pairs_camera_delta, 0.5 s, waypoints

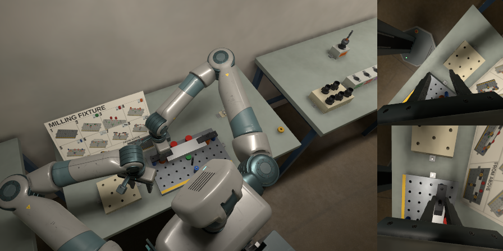R -126 137 1166, -3 55 84, -44 -76 48, 28. L -185 243 1002, -4 55 84, -97 -22 10, 60. Base. Camera 1136, 4 -55 -83

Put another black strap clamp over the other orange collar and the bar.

R: position x=+0 y=+1 z=+2 grip=+10 | L: position x=+0 y=+0 z=+0 | base forward=+0 left=+0 turn_left=+0.0
